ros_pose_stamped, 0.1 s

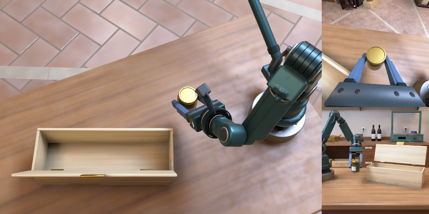R 235 -105 111, 4 -76 -65, -100 -5 0, 50. Camera 491 280 999, -19 -40 -90, -92 40 2
pose: {position: {x: 0.2345, y: -0.1047, z: 0.1115}, orientation: {x: 0.659, y: -0.626, z: 0.303, w: 0.288}}
gripper: {position: 0.0504}

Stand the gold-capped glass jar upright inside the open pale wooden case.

pose: {position: {x: 0.2975, y: -0.1010, z: 0.1484}, orientation: {x: 0.737, y: -0.526, z: 0.344, w: 0.246}}
gripper: {position: 0.0400}
